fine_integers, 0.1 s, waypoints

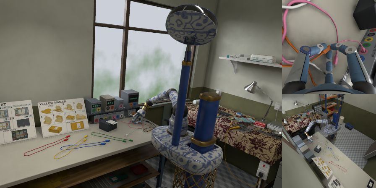R 621 -23 20, 2 69 -72, 89 32 33, 12, tips 0 -15 146, 11 7 145, -12 8 145. Base. Camera -876 1146 818, 75 -61 -26, -61 -79 9
62097,-2291,2026,-13692,-22307,-9106,1239,0,-1501,14577,1109,655,14468,-1231,805,14529,0,0,0

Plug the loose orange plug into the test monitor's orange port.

62132,-2572,2026,-12443,-20143,-11895,1257,0,-1388,14568,1271,775,14578,-1231,705,14528,-1,-108,5
